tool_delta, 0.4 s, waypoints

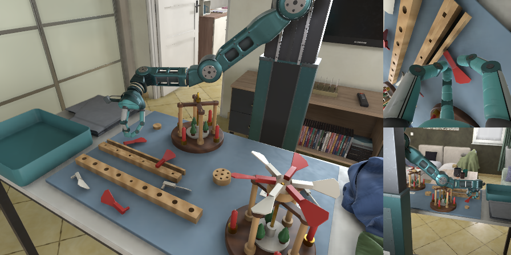R -229 506 792, -7 85 -52, 38 50 78, 14, tips 0 -8 152, 25 15 152, -8 4 152. Base. Camera 566, 0 52 86, 100 -1 0

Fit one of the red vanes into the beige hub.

R497495508481500497498t500501499i500499500m502499499 B500500500
